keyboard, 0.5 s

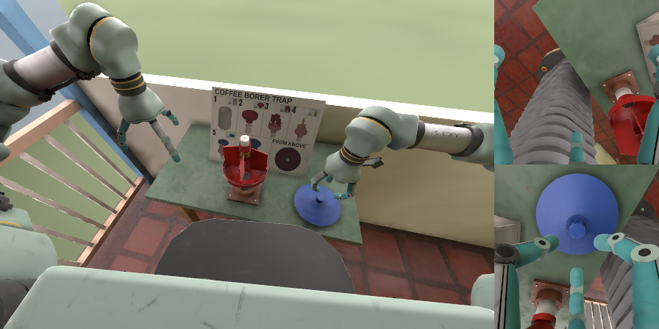R 255 468 268, 0 100 0, -42 0 -91, 48, tips 0 -32 146, 27 16 146, -28 16 147. L -246 339 340, -1 100 -5, 25 5 97, 142, tips 0 90 142, 78 -45 142, -78 -45 142. Base. Camera 1398, 0 79 61, 100 0 0

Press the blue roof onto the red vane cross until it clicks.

R> f16 w1 x1
